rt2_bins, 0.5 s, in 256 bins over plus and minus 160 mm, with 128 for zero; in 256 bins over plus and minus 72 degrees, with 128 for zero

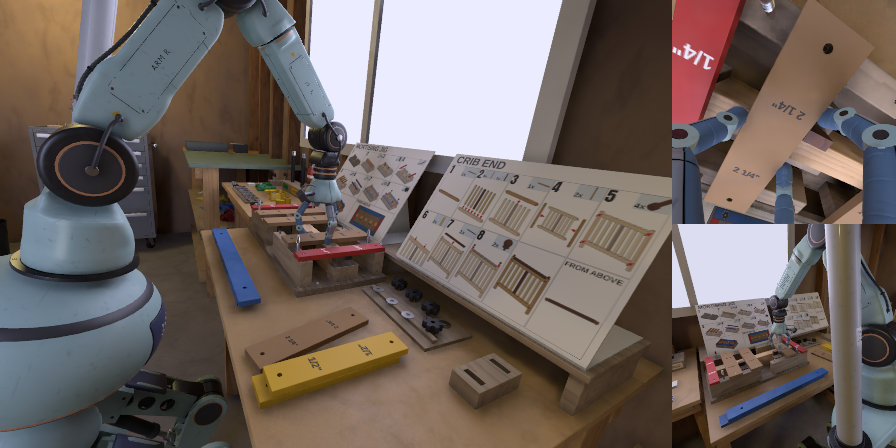R 413 89 86, 0 1 -100, -1 100 1, 73, tips 0 -47 147, 37 22 147, -37 22 146. Base. Camera 88 -610 340, 45 85 -28, 89 -45 8

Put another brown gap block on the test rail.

0 128 128 123 128 128 128 115 128 117 129 132 134 129 124 135 129 128 128 128
